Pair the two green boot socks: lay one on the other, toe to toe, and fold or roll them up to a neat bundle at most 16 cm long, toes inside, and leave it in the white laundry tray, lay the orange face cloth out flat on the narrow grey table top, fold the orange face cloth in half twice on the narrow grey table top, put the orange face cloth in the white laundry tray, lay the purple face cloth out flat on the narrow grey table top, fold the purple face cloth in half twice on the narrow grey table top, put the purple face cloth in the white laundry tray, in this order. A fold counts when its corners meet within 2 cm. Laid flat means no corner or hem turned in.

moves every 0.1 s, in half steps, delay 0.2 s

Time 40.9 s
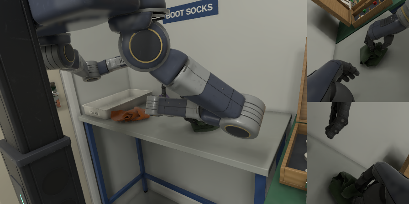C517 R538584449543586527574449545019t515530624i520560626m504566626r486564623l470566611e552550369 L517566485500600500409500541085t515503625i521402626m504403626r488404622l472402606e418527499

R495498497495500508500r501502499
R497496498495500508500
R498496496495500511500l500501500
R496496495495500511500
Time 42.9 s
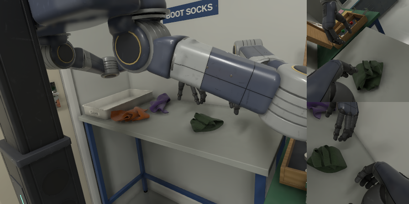C517 R570564422501600501514499599046t515516624i521578625m504577625r487578622l473580609e554525320 L535567470500600500436500577096t515513623i521398625m504393625r488393622l472395602e444524494

R502498494
L496498499
hold
hold
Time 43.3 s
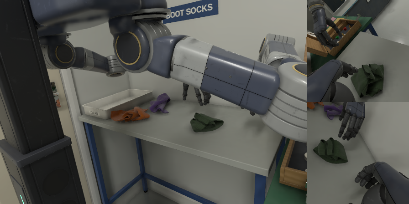C517 R577564417500600501498499600046t515516624i521578625m504577625r487578622l473580609e553525319 L538567468500600500444500583096t515513623i521398625m504393625r488393622l472395602e450523491

hold
L509514479500506500500e515498491
L519528455500512500500
L523538443500514500500
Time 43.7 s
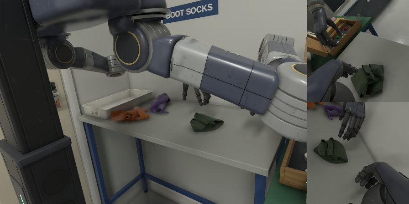C517 R577564417500600501498499600046t515516624i521578625m504577625r487578622l473580609e553525319 L538568468500600500445500583096t515513623i521398625m504393625r488393622l472395602e450523491

L523544443500514500500
L516544460501510498500
L507542478
L501540491
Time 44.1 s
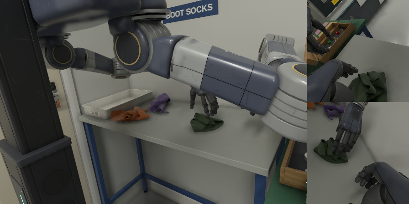C517 R577564417500600501498499600046t515516624i521578625m504577625r487578622l473580609e553525319 L544577456499600500454499589096t515513623i521398625m504393625r488393622l472395602e458525485

L498540496
L498540499e505510489
L498538499
R498500499 L497522501
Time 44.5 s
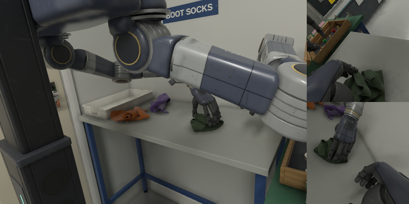C517 R577564417500600500498500600046t515516624i521578625m504577625r487578622l473580609e553525320 L545587454500600500454500589096t515513623i521398625m504393625r488393622l472395602e459530482

hold
hold
hold
hold
hold
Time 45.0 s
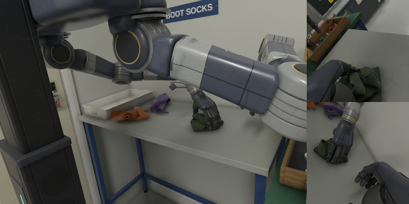C517 R577564417500600501498499600046t515516624i521578625m504577625r487578622l473580609e553525320 L545591454500600500454500589096t515513623i521398625m504393625r488393622l472395602e460531481

L496498499
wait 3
Lt500492501i500507500m500509500r500508500l500506503
Lt500488501i500510500m500513500r500512500l500509505
Lt500486501i500511500m500513501r500511500
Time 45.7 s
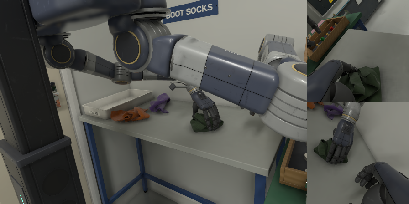C517 R577564417500600501498499600046t515516624i521578625m504577625r487578622l473580609e553525320 L545591454500600500454500589096t515512623i521398625m504394625r488394622l472396602e460531481

Lt500487500i500510499m500513500r500511500l500506503
Lt500487500i500511500m500512500r500511500l500510503
Lt500487500i500512500m500512500r500511500l500511502
Lt500488500i500513500m500512500r500511500l500511501
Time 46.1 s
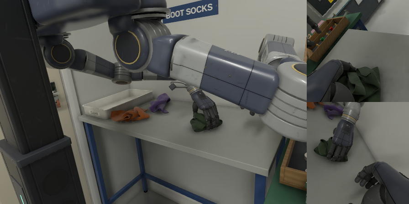C517 R577564417500600501498499600046t515516624i521578625m504577625r487578622l473580609e553525320 L545591454500600500454500589068t515495624i521413625m504412625r488410622l472406607e460531481

Lt500489500i500512500m500512500r500512500l500512500
Lt500491500i500505500m500507500r500512500l500512500
Lt500493500i500505500m500505500r500506500l500505500
Lt500497500i500503500m500504500r500504500l500503500
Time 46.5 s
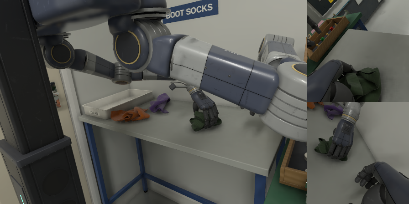C517 R577564417500600501498499600046t515516624i521578625m504577625r487578622l473580609e553525320 L545591454500600500454500589040t515482624i521428625m504426625r488424622l472423609e460531481

Lt500497500
Lt500496499i500502499r500507499l500507500
Lt500490498i500506499m500503499
Lt501485497i500508499m500504499l500505500
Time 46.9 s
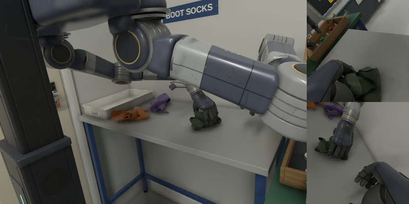C517 R577564417500600501498499600046t515516624i521578625m504577625r487578622l473580609e553525320 L545591454500600500454500589034t515479625i521430626m504430626r488430622l472428609e460531481

Li500507499r500503500
Lt500492498m500503499r500503500l500503500
Lt499497500m500503500r500504500l501503500
Lt499500500i500502500m500502500
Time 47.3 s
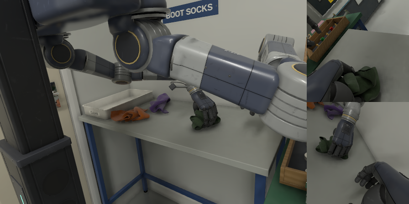C517 R577564417500600501498499600046t515516624i521578625m504577625r487578622l473580609e553525320 L545591454500600500454500589019t517469623i521436625m504433625r487435622l472434609e460531481

Lt499501500i500501500r500503500l500502500
Lt499500500r500503500l500502500
Lt499500500
Lt499500500i500501500
Lt499500500
Lt499500500
hold
L494486501t499500500i501500500
L493464503
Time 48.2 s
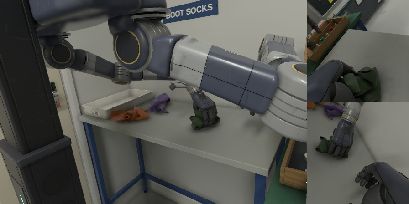C517 R577564417500600501498499600046t515516624i521578625m504577625r487578622l473580609e553525320 L545591454500600500454500589023t516473624i521436625m504435625r487439622l473438609e460531481

L492444505
L492432505i499500500
L491434503e499472516
L491442503e500470514
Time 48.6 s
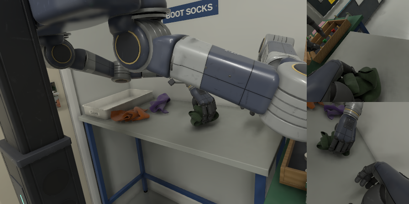C517 R577564417500600501498499600046t515516624i521578625m504577625r487578622l473580609e553525320 L544584455500600501454499589024t516474624i522435625m504435625r487440622l473438609e458529483

L492460505
L496480499
hold
hold
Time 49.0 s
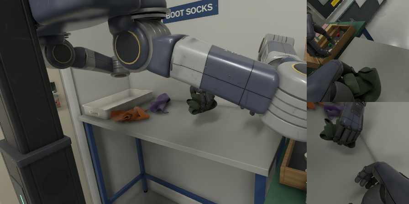C517 R577564417500600501498499600046t515516624i521578625m504577625r487578622l473580609e553525320 L543572456500600501454499589024t516474624i521435625m504435625r487440622l473438609e457523486

L497500501
hold
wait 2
L479492510499490502500
L459484523499480502500
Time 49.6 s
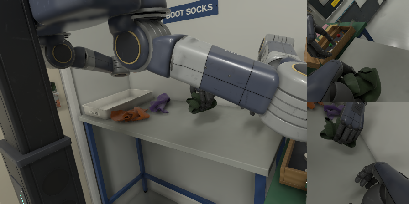C517 R577564417500600501498499600046t515516624i521578625m504577625r487578622l473580609e553525320 L543571456500600500454500589024t516474624i521435625m504435625r487440622l473438609e457523486

L445478533501472503500
L437476538501466503500e426498540
L433476540501464503500e420492539
L432476539499466504500
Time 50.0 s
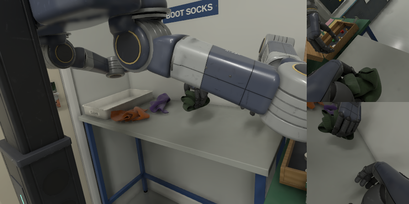C517 R577564417500600501498499600046t515516624i521578625m504577625r487578622l473580609e553525320 L536568460498600500443499582024t515474624i521435625m504435625r487440622l473438609e448524492

L434478538499466504500
L434480538499464504500
L431482541499464504500e422492514
L428484544501466506500
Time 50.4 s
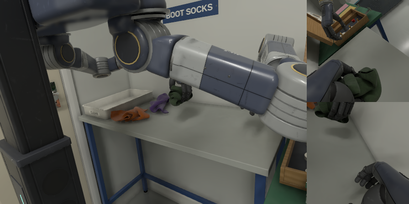C517 R577564417500600501498499600046t515516624i521578625m504577625r487578622l473580609e553525319 L521564469496600500423497563024t515474624i521435625m504435625r487440622l473438609e429523499

L425488546501466506500
L422492547499464504500
L422496547501464503500e414498489
L422498547502466504500e419494485
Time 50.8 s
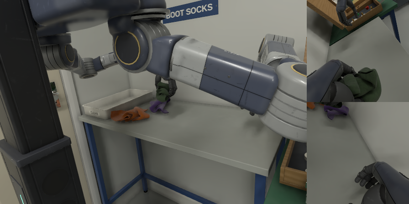C517 R577564417500600501498499600046t515516624i521578625m504577625r487578622l473580609e553525320 L505560479493600498408494540024t515474624i521435625m504435625r487440622l473438609e411523501

L421498549501466506500e420498479
L421500549499464504500e422500473
L421500549499464504500e427498469
L421500549499464504500e434500466
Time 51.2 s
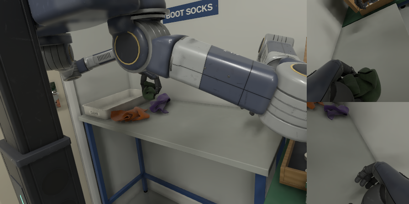C517 R577564417500600501498499600046t515516624i521578625m504577625r487578622l473580609e553525320 L488560490491600497401492513024t515474624i521435625m504435625r487440622l473438609e391523497

L422498547501466506500e436498466
L422498547501466506500e442494465
L422498550501464503500e444492461
L421500549501464503500
